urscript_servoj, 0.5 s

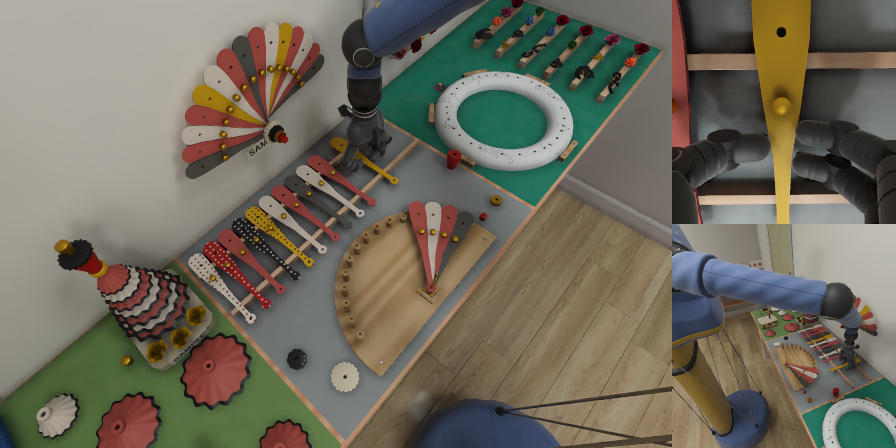R joints 78 33 -120 71 -52 1 -136, 835 -336 778, 0 0 -100, -6 -100 0, 19, tips 0 -23 159, 15 19 160, -15 19 160. Torso joints 915. Base. Camera 377 166 1590, 40 -32 -86, -72 -69 -8
servoj([1.3591, 0.5813, -2.0889, 1.2338, -0.9120, 0.0157, -2.3694])
rq_move(223)
set_thumb([0.000, -0.023, 0.159])
set_index([0.015, 0.019, 0.160])
set_middle([-0.015, 0.019, 0.160])
set_torso([0.915])
set_base([0.000, 0.000, 0.0000])

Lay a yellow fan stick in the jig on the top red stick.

rq_move(236)
set_thumb([0.000, -0.019, 0.157])
set_index([0.015, 0.014, 0.159])
set_middle([-0.015, 0.013, 0.160])
set_base([0.000, 0.000, -0.0001])
